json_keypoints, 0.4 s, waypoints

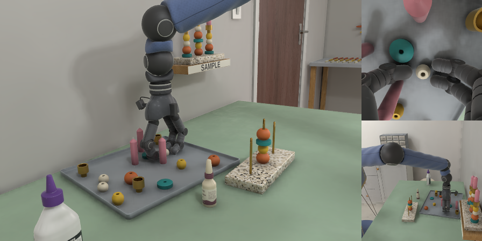R 856 -351 7, -1 0 -100, -21 -98 0, 29, tips 0 -27 158, 15 25 160, -15 25 160. Base. Camera 461 391 343, 40 -87 -27, -91 -41 -4
{"arm": {"points": [857.5, -351.2, 126.7, 861.6, -326.6, 6.7, 851.3, -374.8, 6.6], "thumb": [0.0, -26.6, 158.3], "index": [15.2, 25.0, 160.2], "middle": [-15.2, 25.2, 160.4]}, "base": [0.0, 0.0, 0.000]}

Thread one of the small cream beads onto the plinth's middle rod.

{"arm": {"points": [857.6, -351.3, 126.9, 860.6, -332.0, 7.0, 852.6, -369.4, 6.9], "thumb": [0.0, -21.6, 158.3], "index": [15.2, 18.2, 160.2], "middle": [-15.2, 18.0, 160.5]}}
